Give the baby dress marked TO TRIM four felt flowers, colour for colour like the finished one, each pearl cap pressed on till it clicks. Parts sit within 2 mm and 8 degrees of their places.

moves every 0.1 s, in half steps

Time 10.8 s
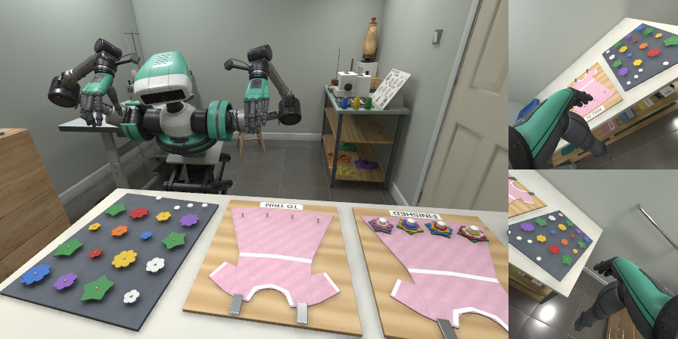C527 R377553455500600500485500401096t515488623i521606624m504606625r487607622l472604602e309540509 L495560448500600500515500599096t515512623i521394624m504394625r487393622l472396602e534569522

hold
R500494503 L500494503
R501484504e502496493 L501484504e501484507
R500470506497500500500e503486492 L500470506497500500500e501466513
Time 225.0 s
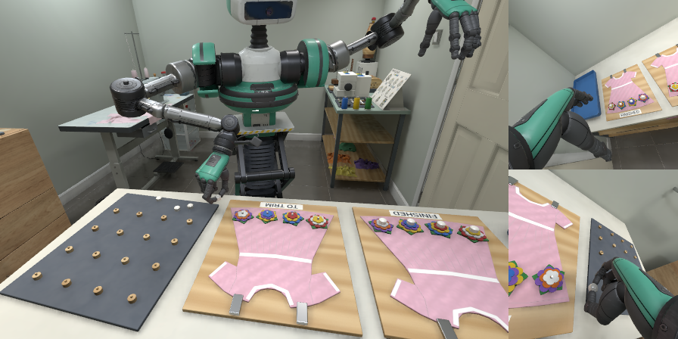C527 R470604405499600499448498414005t518532606i518561608m507544565r490541558l478541552e403536448 L614512426500600500487500599096t515512623i521394624m504394625r487393622l472396602e625496527

R581502460499466499500
R563500471499472499500
R539500483499482499500
R517500492
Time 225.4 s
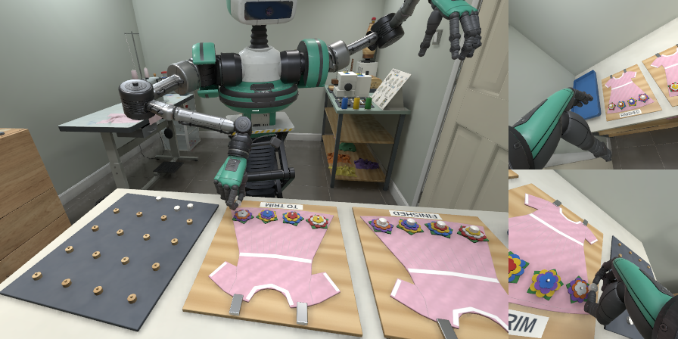C527 R483604398499600498466498406005t518532606i518561608m507544564r490542558l479541552e411537442 L614512426500600500487500599096t515512623i521394624m504394625r487393622l472396602e625496527

hold
hold
hold
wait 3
R504506502
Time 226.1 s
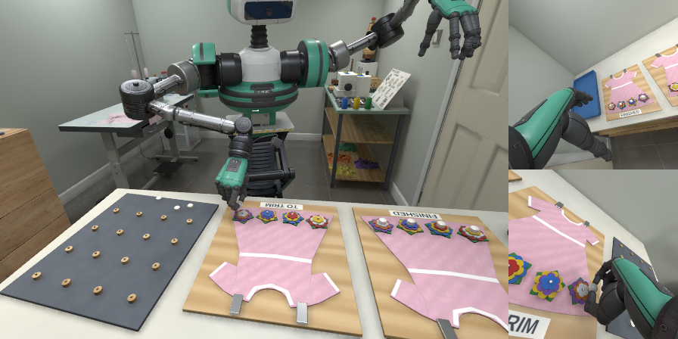C527 R484604398499600498466498406005t518532606i518561608m507544564r490542558l479541552e411537442 L614512426500600500487500599096t515512623i521394624m504394625r487393622l472396602e625496527

R510514502
R514518500
R513516499
R506514497
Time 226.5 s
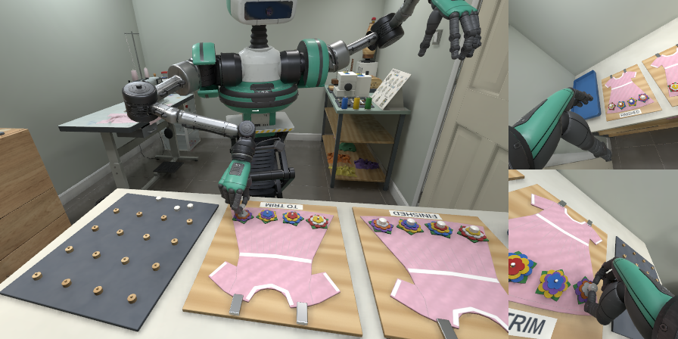C527 R486607398499600498466498406005t518532606i518561608m507544564r490542558l479541552e414538441 L614512426500600500487500599096t515512623i521394624m504394625r487393622l472396602e625496527

R499510499
R494508497
R494506497
R497506500
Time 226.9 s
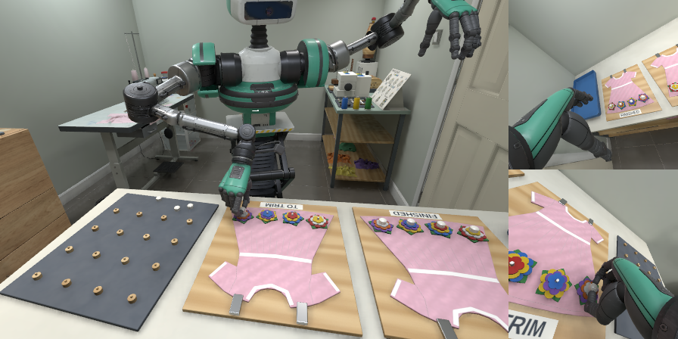C527 R486609397500600498466498406005t518532606i518561608m507544564r490542558l479541552e414539441 L614512426500600500487500599096t515512623i521394624m504394625r487393622l472396602e625496527

R499506501
hold
R500500500
hold
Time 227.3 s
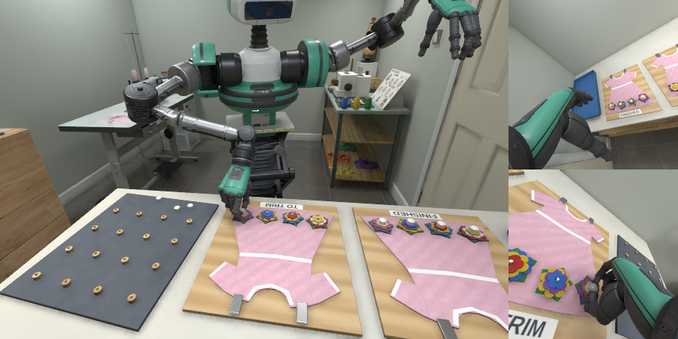C527 R486610397499600498466498406005t518532606i518561608m507544564r490542558l479541552e414540441 L614512426500600500487500599096t515512623i521394624m504394625r487393622l472396602e625496527

hold
Rt499501499i500498499
Rt500500499i500499500
Rt500499500i500501500
